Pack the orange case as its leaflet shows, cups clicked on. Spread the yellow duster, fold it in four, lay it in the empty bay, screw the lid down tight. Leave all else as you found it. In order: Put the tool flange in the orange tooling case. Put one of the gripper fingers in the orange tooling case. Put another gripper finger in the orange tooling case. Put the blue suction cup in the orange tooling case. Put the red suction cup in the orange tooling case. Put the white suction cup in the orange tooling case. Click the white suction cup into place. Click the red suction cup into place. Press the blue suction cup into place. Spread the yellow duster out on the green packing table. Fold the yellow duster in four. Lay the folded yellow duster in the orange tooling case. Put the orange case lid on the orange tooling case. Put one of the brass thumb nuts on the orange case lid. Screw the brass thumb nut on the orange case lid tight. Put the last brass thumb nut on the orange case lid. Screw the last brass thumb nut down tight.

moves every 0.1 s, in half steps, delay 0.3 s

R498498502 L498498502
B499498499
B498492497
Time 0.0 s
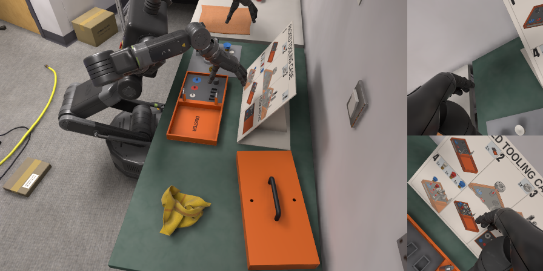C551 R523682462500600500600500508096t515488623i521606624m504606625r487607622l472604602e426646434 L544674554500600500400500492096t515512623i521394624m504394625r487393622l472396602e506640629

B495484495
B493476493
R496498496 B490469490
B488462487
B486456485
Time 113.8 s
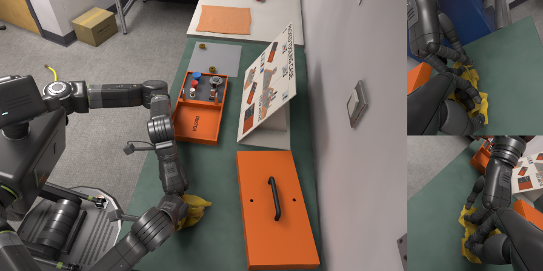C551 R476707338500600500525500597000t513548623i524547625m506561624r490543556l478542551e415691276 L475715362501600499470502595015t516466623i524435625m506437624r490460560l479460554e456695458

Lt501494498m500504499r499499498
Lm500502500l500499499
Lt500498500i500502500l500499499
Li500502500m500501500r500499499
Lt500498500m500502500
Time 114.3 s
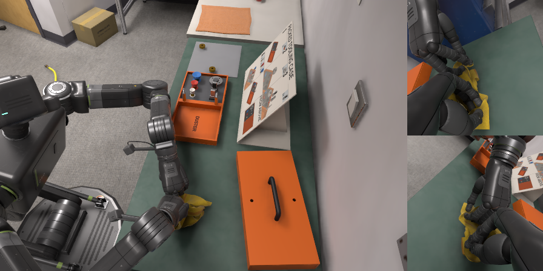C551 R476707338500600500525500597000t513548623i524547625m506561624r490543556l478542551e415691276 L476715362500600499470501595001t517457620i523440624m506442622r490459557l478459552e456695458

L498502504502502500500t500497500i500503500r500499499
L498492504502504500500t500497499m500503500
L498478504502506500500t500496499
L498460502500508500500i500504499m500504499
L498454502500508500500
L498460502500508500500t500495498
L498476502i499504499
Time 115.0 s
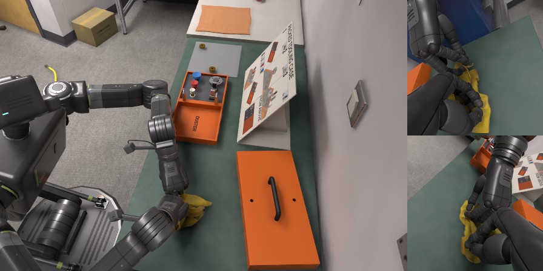C551 R476707338500600500525500597000t513548623i524547625m506561624r490543556l478542551e415691276 L476713363500600500472500596000t516456621i523442624m506444623r490457556l478458551e457693457

hold
hold
Lm500504499
hold
Lt500494498
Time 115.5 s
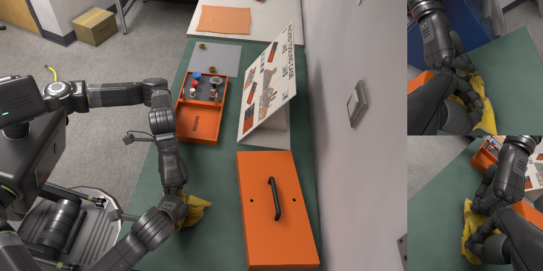C551 R476706338500600500525500597000t513548623i524547625m506561624r490543556l478542551e415691276 L475706363500600500477500597000t516457621i523443624m506445623r490457556l478458551e457690456

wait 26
R506478501500502498500 L510478505500500498500
R514456501501504494500 L519456508499498494500
R526426500499508490500e515456513 L533426511497496490500
R532410501499510486500 L541410516497496488500
R536398501499512484500 L547398516497496486500e499440492
R536398501499512484500 L547398516495494486500
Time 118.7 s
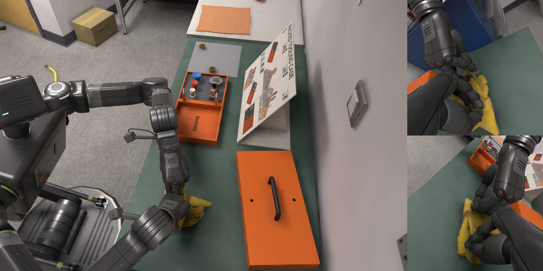C551 R478703338502600500526499597000t513548623i524547625m506561624r490543556l478542551e415689277 L478703363502600499476501597000t516457622i523444624m506445624r490457556l478458551e457688456

R538398501499512486500 L547398518495494484500
R538400501499512486500 L547400518497494484500
R540400502499512484500 L549400518497494484500
R540400500500514482500 L551402517495494484500
R542402500500514482500e508434545 L553404519495494484500
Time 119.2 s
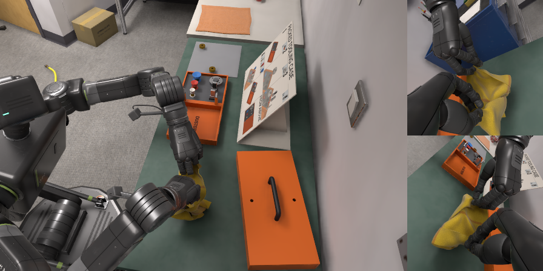C551 R488677338515599499536495593000t513548623i524547625m506561624r490543556l478542551e421672285 L491677367515599496472508596000t516457622i523444624m506445624r490457556l478458551e457672453

R544404502498514482500e507432553 L555404519495494484500
R544406502498514482500e507432557 L555404519496494482500
R542410502500514482500e505434563 L555408519496494482500
R536424499499512484500 L545422516495494486500
R526442500499508488500 L531442513497496490500
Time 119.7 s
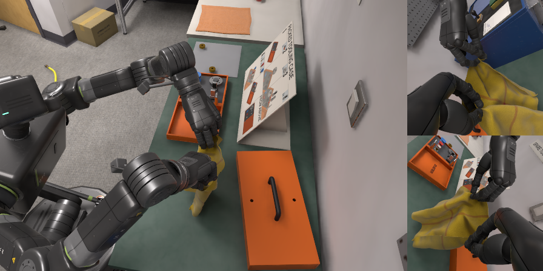C551 R500653338528596496545490589000t513548623i524547625m506561624r490543556l478542551e423655297 L505653371528596494469515594000t516457622i523444624m506445624r490457556l478458551e453657446

R512470501499504492500 L515470507499498492500
hold
R498496500
hold
hold
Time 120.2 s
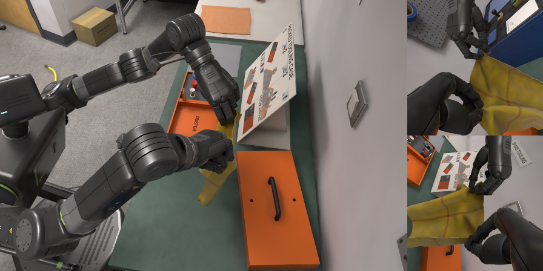C551 R507639338537593494550486585000t513548623i524547625m506561624r490543556l478542551e423646306 L514639374536593493467520592000t516457622i523444624m506445624r490457556l478458551e450649441

L496496502
hold
hold
R496496500
hold
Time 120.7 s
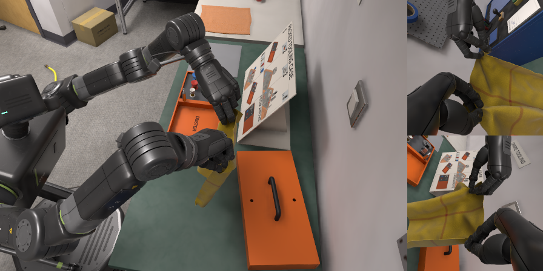C551 R508638338537592493551486585000t513548623i524547625m506561624r490543556l478542551e423646306 L514638374537592493467520592000t516457622i523444624m506445624r490457556l478458551e450649441

R496496502
hold
hold
hold
R494516495500498502500 L497516508502502502500
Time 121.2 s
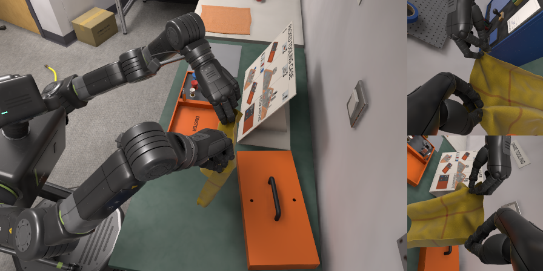C551 R507638337537593494551486585000t513548623i524547625m506561624r490543556l478542551e423646306 L514638374537593493467520592000t516457622i523444624m506445624r490457556l478458551e450649441

R491536489498496504500 L497536514502504502500
R488564479497494506500 L496564524504508504500
R482578478497492508500 L490578527503510506500
R465586485499492510500 L473586528503508510500e519564560
R448584497501494512500e482568430 L454586522503504512500
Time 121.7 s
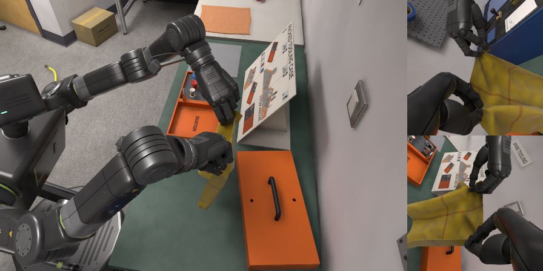C551 R507641336536593493550487586000t513548623i524547625m506561624r490543556l478542551e423649304 L514642375536593493468519593000t516457622i523444624m506445624r490457556l478458551e451651443

R437584505503498512500 L440584519503502512500m499505498
R431582510503500514500 L432582516503500514500t501494498
R429586512503500516500 L430584516505500516500
R431586512503500516500 L433586514505500516500i499504499
R433582510505500516500 L434584514503500516500
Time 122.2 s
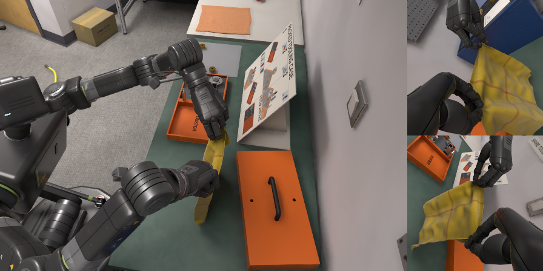C551 R496665334528596495546491588000t513548623i524547625m506563625r490543556l478542551e419668284 L505665381528596494472514595000t516456622i523444624m506443625r490457556l478458551e455670461

R431580512505502516500 L433582514503498516500t501493498
R431574512503502516500e467540465 L431574514503498516500m500507497e489540539
R431572512503500516500e467534469 L431572514505500516500
R431570512503500516500 L431570514505500516500i500505498
R431572512505500516500 L431572514503500516500t501493497
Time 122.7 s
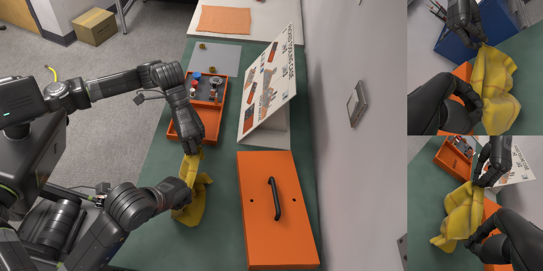C551 R479686338516599497547495588000t513548623i524547625m506563625r490543556l478542551e412681273 L487686384516599497470508595000t515456622i523444625m506443625r490457556l478458551e453683472

R435568512503500514500 L434568514503500516500
R439562513503500514500 L438562515503500514500
R445550511 L447552511
R453542508 L453544510
R463532505 L463532507
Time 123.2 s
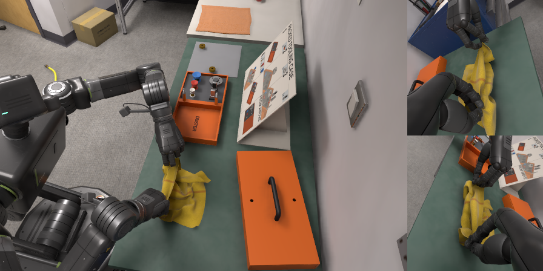C551 R462704341503600500547499588000t513548623i524547625m506563625r490543556l478542551e403690267 L470704387503600499470502595000t515456622i524444624m507443625r490457556l478458551e449692480

R474522504 L473522506
R486510503 L486512503
hold
hold
hold
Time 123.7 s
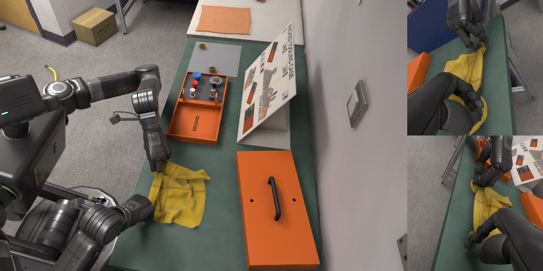C551 R452713342501600500547499588000t513548623i524547625m506563625r490543556l478542551e398693263 L461713389501600500470501595000t515456622i524445624m507443625r490457556l478458551e447696484

hold
Rt504509497i498495498 Lt501494498i499503499
Rt503498500i500503501m500499499r500498502l501499502 Lt500502500i499498500m499500498r500501502l500501501
Rt503484502i502514502m500503500r500498506l500499504 Lt500513502i500491501m499493500r500502506l501502506
Rt503482501i501520501m500505500l501498507 Lt500518502i500488501m500489500r500502509l501502505
Rt502480502i500514500m500506501r500499504l501498506 Lt500516502i501488501m500490501
Rt500489500i499511499m500503500r500500502 L498496502t500508501r500500504l500500502
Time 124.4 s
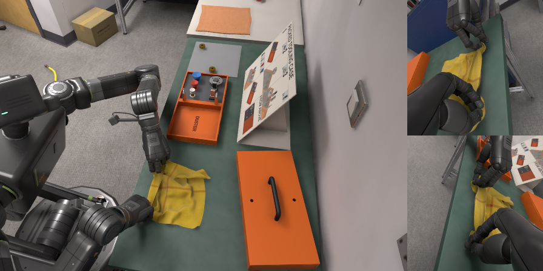C551 R452713342500600500547499588000t513548623i524547625m506563625r490542556l478541551e398693264 L461713389500600500470500595000t515457622i523444624m507443625r490458556l478458551e447696484

Rm500501500r500500502l500500502 Li500498500r500500502
Ri500503500r500500502 Ll500500502
Rr500500502 Ll500500502
Rr500500502
hold
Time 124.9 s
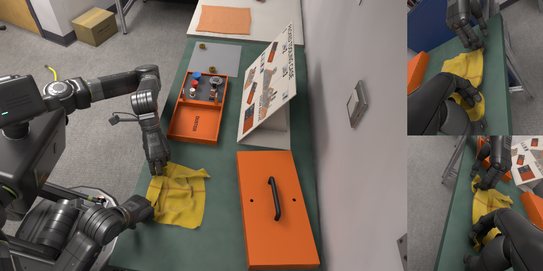C551 R452713342500600500547500588026t515526624i524567625m506568625r490541563l479539559e398693263 L461713389500600500470500595029t515475625i524431625m506431625r490460565l478460557e447696484

Ll501501501
hold
hold
L498496500
R498496500
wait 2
R500492502 L500492502
R500480502 L500480502
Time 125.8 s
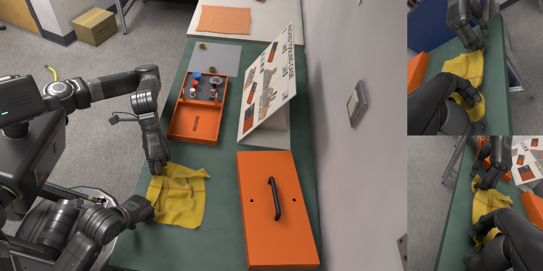C551 R452713342500600500547500588027t515526624i524568625m506568625r490540566l479539559e398693263 L461713389500600500470500595029t515475625i524431625m506431625r490460566l479461560e447696484

R500460502 L500460502
R500434498500502500500e514466505 L502434500
R511420493500508500500 L514420503500498500500
R536424481500520500500 L541424510500494500500
R561440467500532500500 L569440518500490500500
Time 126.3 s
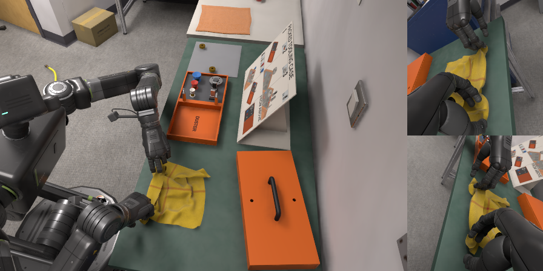C551 R452706342501600500548499588027t515526624i524568625m506568625r490540566l479539559e399690264 L461706389500600500470500595029t515475625i524431625m506431625r490460566l479461560e448692482

R578450457500540500500 L590450522500486500500e507470489
R580456457500542500500 L592456522500486500500e507472487
R565464464500536500500 L577464519500488500500e505478486
R544474476498526500500 L551476515500492500500
R519488488 L523486508500496498500
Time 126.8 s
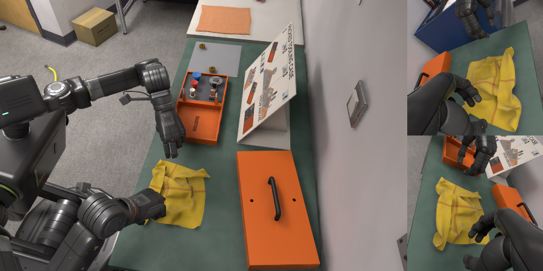C551 R467691334500600501569500572027t515526624i524568625m506568625r490540566l479539559e405682267 L478691393500600500462500592029t515475625i524431625m506431625r490460566l479461560e450684479

hold
R500498500
R498498500500500498500
hold
R498498502
hold
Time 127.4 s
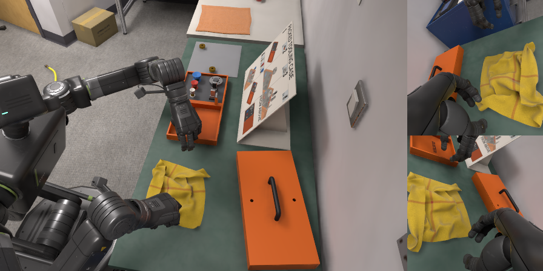C551 R473688331500600500577500564027t515526624i524568625m506568625r490540566l479539559e406679269 L485688395500600500459500591029t515475625i524431625m506431625r490460566l479461560e451682477

hold
L498498500
R500498502
hold
L498496500
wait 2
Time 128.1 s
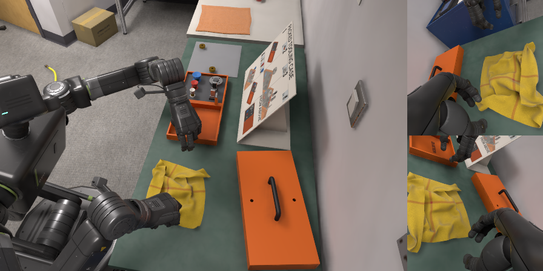C551 R474688331500600500577500564027t515526624i524568625m506568625r490540566l479539559e406679269 L485688395500600500459500591029t515475625i524431625m506431625r490460566l479461560e451682477

R511508509500490500500t500501500i500499500m500499500 L505508492494510499500
R526522518500476500500t500503500i499498500 L514518481488522499500
R546540530500458500500t500501500i500499500 L525534468482534496500
R559550537500446500500 L532542459478544496500
R565554542500442500500t500499500 L532546453476550496500
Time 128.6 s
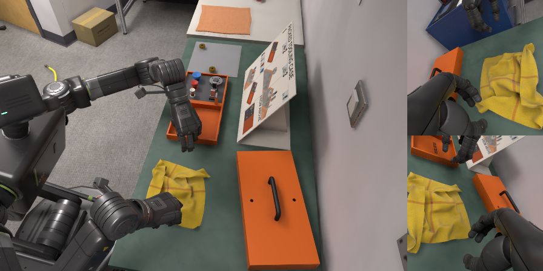C551 R476690333500600500572500569025t515527624i524567625m506568625r490540566l479539559e409681271 L486690393500600496465503594029t515475625i524431625m506431625r490460566l479461560e451684476

R565554542500442500500 L532544455474550496500
R551544537500452498500 L527536462478542496500
R536532527500464498500 L521528472484530497500
R517516514500480498500 L509514485492518497500
R506508505
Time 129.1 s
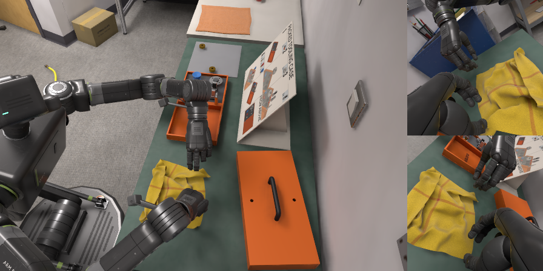C551 R490703341499600500537500593025t515527624i524567626m506567625r490540566l479539559e421686283 L494700382498598479500521598029t515475625i524431625m506431625r490460566l479461560e454694469

hold
hold
hold
R500516496 L494520497
R501534494e495514492 L492540495
R501546494 L493550493
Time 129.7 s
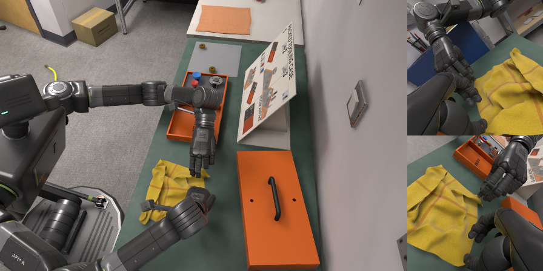C551 R494706344500600500525500597025t515527624i524567626m506567625r490540566l479539559e426687291 L496703379497597474511526596029t515475625i524431625m506431625r490460566l479461560e455698463

R501544490 L497542494
R499534490 L498532496e495514510
R499526490 L502522504
R501516490 L507510513
L512506521
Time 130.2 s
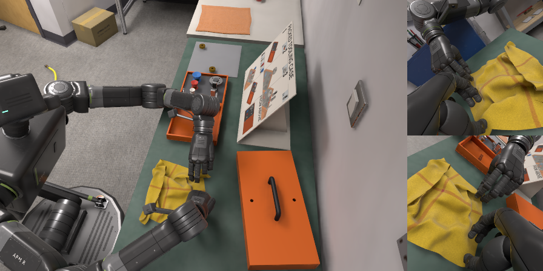C551 R494713345500600500524500597025t515527624i524567626m506567625r490540566l479539559e425690290 L495711379497597474511526596029t515475625i524431625m506431625r490460566l479461560e454703464

Ri500501500 L513506529t499504500
L513504531t499506500
L513504529t499508501
Rm500500501 L513502529t498510502
Rt499499501 L512502527t498510502
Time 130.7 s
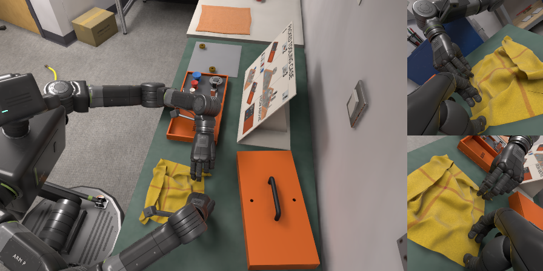C551 R494715345501600500524500597025t515527624i524567625m506567625r490540566l479539559e425692289 L497714384497596474511526596023t516469623i524431625m506431625r490460566l479461560e453704467

L510502523t499511502
Ri499500500 L507504513t499510502
Lt499510502
Lt499511502
Rm500501500 L500504500
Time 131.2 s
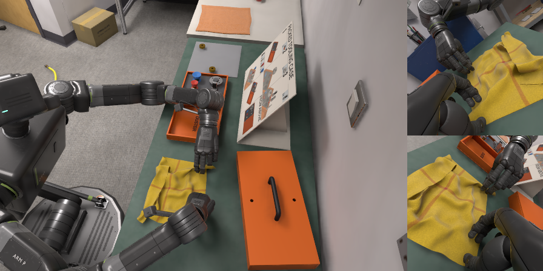C551 R494715345500600500524500597025t515527625i524567625m506567625r490540566l479539559e425692289 L500714391497596474511527596026t515472624i524431625m506431625r490460566l479461560e452703470

Rt500498500i501500500
Lt499511501
Rm500501500 L502504498504500500500
L504498496512502499500t499511501
Rt500497500 L507494491520506498500
Rt500497501m500501501 L509494485526508496500t499507501
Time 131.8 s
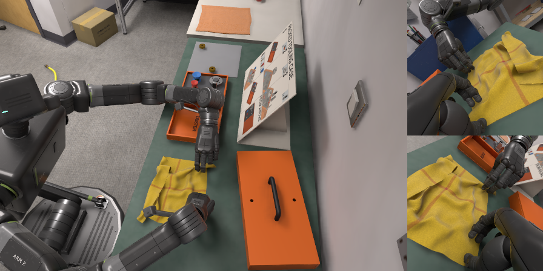C551 R494715345500600500524500597025t515527624i524567625m506567625r490540566l479539559e425692289 L500714391497596474511526596028t515474624i524431625m506431625r490460566l479461560e452703470

L510496483529508494500t500501500
L507502485527506494500t501493499
L505510486520504496500t501491499
L505516492512502499500
Rm500502500 L503514494
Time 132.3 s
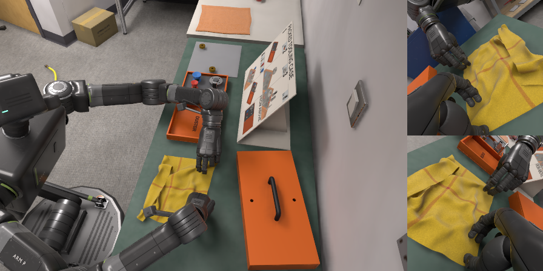C551 R494715345500600500524500597025t515527624i524567625m506567625r490540566l479539559e425692289 L502713390499600492517508598037t514483625i524431625m506431625r490460566l479461560e456695461

Rt500496500 Lt500499500i500499500
L500508496t500496499i500501500m500502499r500500499l500500499
R501508488m500502501 Lt500492498i500503499m500504498r500500497l500500498
Rt500496501 Lt501489497i500505499m500505498l501500497
Lt501492498r500500497
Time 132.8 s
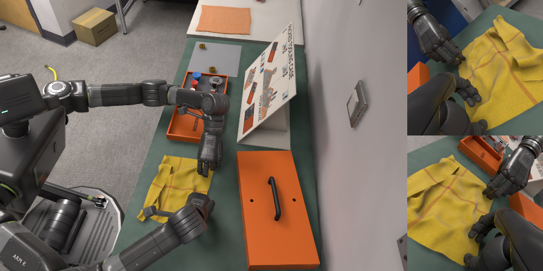C551 R494715345500600500524500597025t515527624i524567625m506568625r490540566l479539559e425691289 L502715390500600500518500598029t515475624i524431625m506432625r490460566l479461560e456694459

Rt501503500i499498500m500499500 Lt501494499i499504500m500503500r500500497l501499497
Rt501509498i499495499m500496499r500500497l500500498 Lt500495499i499504500m500503500r500500497
Rt501514497i499493499m500493498l501500497 Lt500495499m500503500r500500497l500500498
Rt501513497i499494498r500500497 Lt500495499i500504499m500504499r500500497l500500498
Ri500495499m500495499r500500497l501501497 Li500504499l500500498
